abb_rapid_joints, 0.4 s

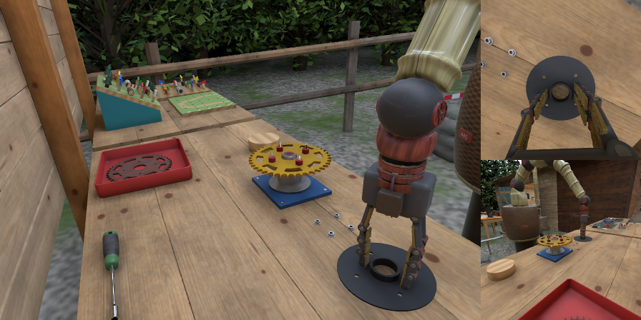R joints -41 44 36 64 -1 35 -15, 535 434 23, 1 0 -100, -83 56 -1, 60. Torso joints 391. Base. Camera 715 882 435, 12 -90 -41, -99 -10 -8
MoveAbsJ [-40.8,44.2,36.5,63.7,-0.6,35.1,-15.0], vmax, fine, tool0;
g_MoveTo 60.2;
Set_torso [390.9];
Set_base [0.0,0.0,0.0];

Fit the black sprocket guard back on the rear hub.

MoveAbsJ [-40.7,44.1,36.6,63.8,-0.4,34.9,-15.3], vmax, fine, tool0;
g_MoveTo 20.1;
Set_base [-0.1,0.0,0.0];
